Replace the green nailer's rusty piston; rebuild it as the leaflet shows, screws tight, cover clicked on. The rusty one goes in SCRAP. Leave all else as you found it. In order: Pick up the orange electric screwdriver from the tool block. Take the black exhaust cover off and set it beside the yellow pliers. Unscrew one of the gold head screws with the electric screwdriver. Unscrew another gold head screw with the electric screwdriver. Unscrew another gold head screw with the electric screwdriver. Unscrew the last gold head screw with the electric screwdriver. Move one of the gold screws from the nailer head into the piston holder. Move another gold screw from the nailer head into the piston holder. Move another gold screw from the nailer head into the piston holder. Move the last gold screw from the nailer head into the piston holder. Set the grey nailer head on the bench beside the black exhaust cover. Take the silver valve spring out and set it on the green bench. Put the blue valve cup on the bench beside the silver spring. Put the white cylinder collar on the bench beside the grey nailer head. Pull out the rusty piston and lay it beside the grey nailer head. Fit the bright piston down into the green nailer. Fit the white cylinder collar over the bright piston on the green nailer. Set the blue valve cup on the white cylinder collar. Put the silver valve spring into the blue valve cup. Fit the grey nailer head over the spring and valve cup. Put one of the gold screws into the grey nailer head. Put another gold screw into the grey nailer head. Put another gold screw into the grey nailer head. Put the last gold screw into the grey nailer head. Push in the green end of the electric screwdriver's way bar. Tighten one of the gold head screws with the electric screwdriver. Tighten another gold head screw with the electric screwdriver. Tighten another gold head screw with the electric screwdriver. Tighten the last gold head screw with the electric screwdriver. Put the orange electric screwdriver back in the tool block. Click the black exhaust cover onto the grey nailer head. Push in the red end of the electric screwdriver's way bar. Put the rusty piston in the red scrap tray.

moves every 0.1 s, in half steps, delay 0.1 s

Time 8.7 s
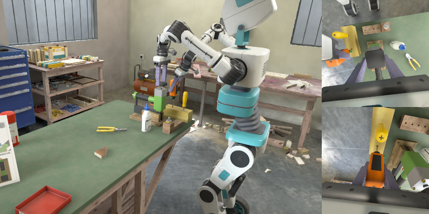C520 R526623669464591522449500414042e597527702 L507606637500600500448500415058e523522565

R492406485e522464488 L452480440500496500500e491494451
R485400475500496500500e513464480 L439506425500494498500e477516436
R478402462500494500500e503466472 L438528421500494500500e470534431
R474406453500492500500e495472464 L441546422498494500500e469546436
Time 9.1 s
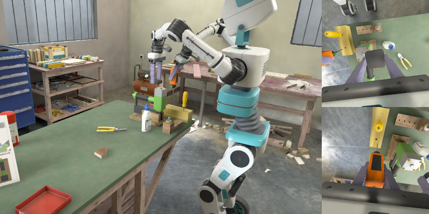C520 R525603667464591521450500414042e602518700 L497602625500600500451501413058e521522554

R473408449500492502500e490474461 L442554428498494500500e473550443
R470408448500492502500e487476458 L445558429e480542447
R466418441500490502500e479480452 L445560431500496502500e483544449
R462430431500488502500e471486443 L445560429500494502500e485550450
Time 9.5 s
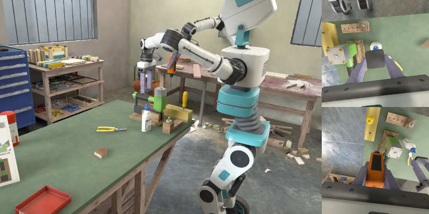C520 R519582656463591519455501411042e600512692 L484613608501600500454500411058e515532541

R454456419500486502500e461496436 L445560429500494500500
R453480413498486500500e454506433 L445558431500496500500e492546461
R460494426498488500500e461508444 L445560431499496502500e493552465
R472498447500492502500 L451566436499494502500
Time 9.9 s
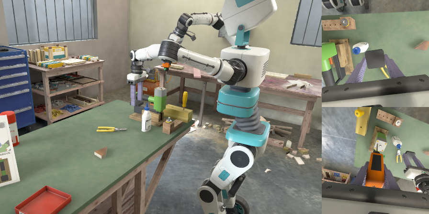C520 R508572636461591515465500406042e590512675 L471628591501600500458501409058e512546529

R485498475500496502500 L463580452
R496496493 L476592469500498500500
L488602485
L497602497
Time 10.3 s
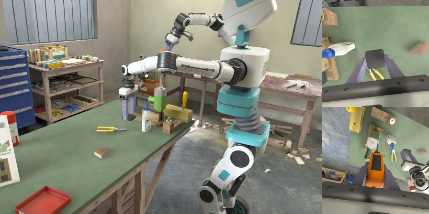C520 R505572631460591514468500405042e588513672 L464644582501600500460500408058e511554528

L500592500e493538522
L500576502
L500550502
L500530500
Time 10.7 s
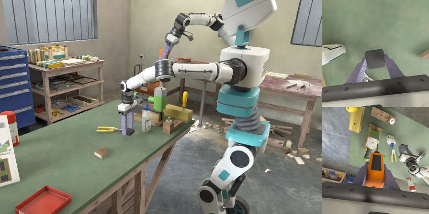C520 R505572631460591514468500405042e588513672 L463665581501600500460500408058e509563533

L500520500
L500518500
L500510500
hold
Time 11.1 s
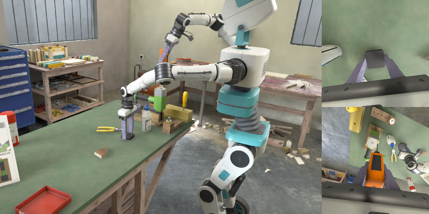C520 R505572631460591514468500405042e588513672 L463671581500600500460500408058e509566534

hold
R498516500 L502502500500500500521
R498532500
R498528500
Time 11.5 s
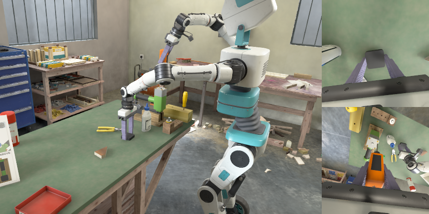C520 R505573631460591514467500405042e588513672 L463671581500600500460500408058e509566534

R500516500
R500514500
R500522500
R498524500
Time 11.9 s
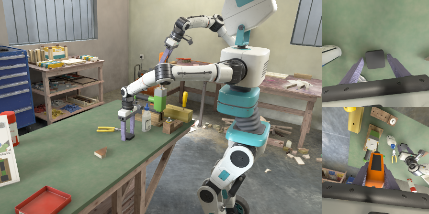C520 R505577631460590514467500405042e587514673 L464671581500600500460500408079e509566534

hold
hold
hold
hold
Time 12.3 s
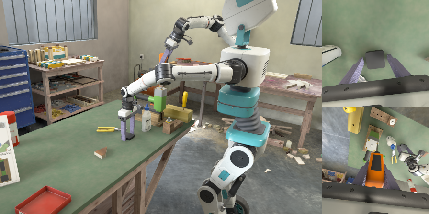C520 R505578631461591513467500406042e586515673 L464671581500600500460500408079e509567534

hold
L498472500
L498442500500500500460
L507424502500500500460
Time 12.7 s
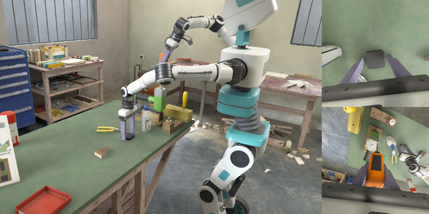C520 R505578631461591513467500405042e587515673 L464668581500600500460500408079e509565533

L519418503500502500460
L530416505500504498500
L538416505500506498500e513452470
L543418506500506498461e515452471
